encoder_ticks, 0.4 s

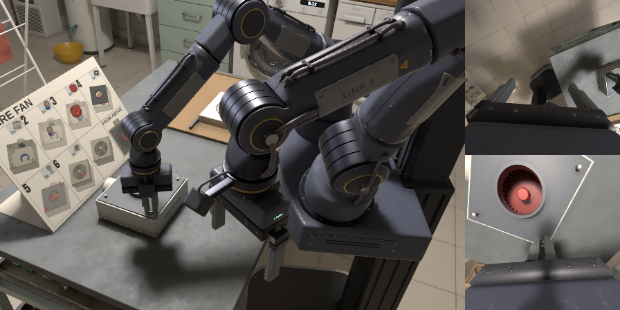R joints -44 74 -15 69 0 50 117, 479 132 77, -1 1 -100, -98 -19 1, 8. L joints 13 -14 -18 113 -23 70 19, 250 424 321, 0 0 -100, 70 -71 0, 110. Torso joints 584. Base. Camera 249 834 805, 4 -79 -61, -100 -9 4
1547,2888,1874,2835,2045,2620,3383,8,2194,1891,1839,3337,1790,2846,2267,110,584,0,0,2048

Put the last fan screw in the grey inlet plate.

1487,2909,1761,2836,2194,2625,3805,0,2194,1891,1839,3337,1790,2847,2267,110,584,0,0,2048
